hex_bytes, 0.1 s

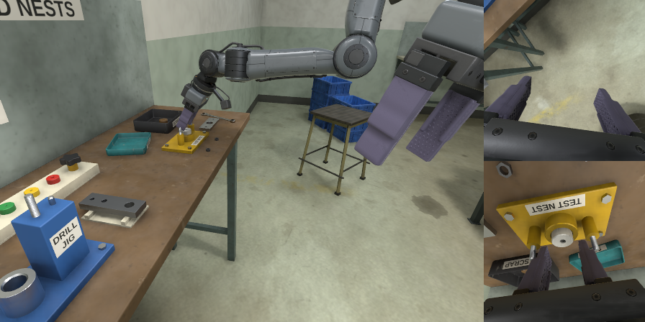R -174 295 828, -48 87 11, -20 1 -98, 42. L 167 114 260, -30 95 8, 83 21 52, 94. Camera 364, 1 46 89, 100 -2 0

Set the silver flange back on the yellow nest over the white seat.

7C57CA7867F883B7058C4800800800800800800000
